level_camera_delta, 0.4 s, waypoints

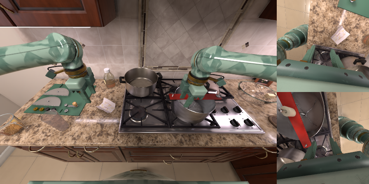R 225 348 289, 0 100 0, 0 0 -100, 44. L -222 317 291, 1 100 0, 1 0 100, 51. Base. Head 0 45. Camera 594, 0 71 71, 100 0 0

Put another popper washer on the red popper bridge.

R501500499500500500500 L501499499500500500500 B503585499
